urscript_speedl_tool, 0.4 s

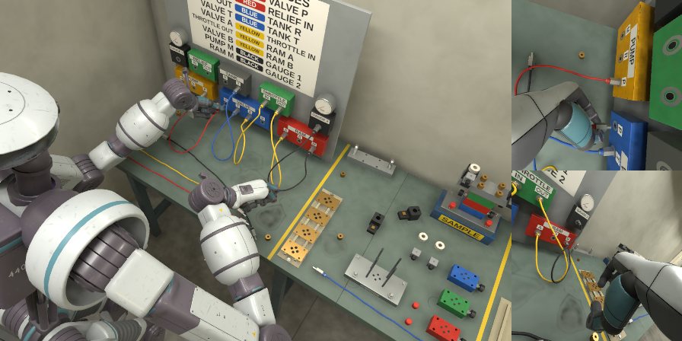R 43 1140 704, 34 94 11, 89 -35 29, 19, tips 25 31 133, 25 85 135, 9 54 93. L -135 1168 1163, 85 46 27, 52 -82 -24, 2, tips 22 -40 153, 24 -70 155, 9 -56 79. Base. Camera 2067, 1 80 59, 100 -2 0

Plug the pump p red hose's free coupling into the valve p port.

speedl(in_tool([0.000, 0.000, 0.000, 0.00, 0.00, 0.00]), a=5) # right
rq_move(214) # right
set_thumb([0.000, 0.000, 0.000]) # right
set_index([0.000, 0.000, 0.000]) # right
set_middle([0.000, 0.000, 0.000]) # right
speedl(in_tool([0.005, -0.003, 0.006, 0.03, -0.01, -0.01]), a=5) # left
rq_move(255) # left
set_thumb([0.000, 0.000, 0.000]) # left
set_index([0.000, 0.000, 0.000]) # left
set_middle([0.000, 0.000, 0.000]) # left
set_base([0.000, 0.000, 0.000])
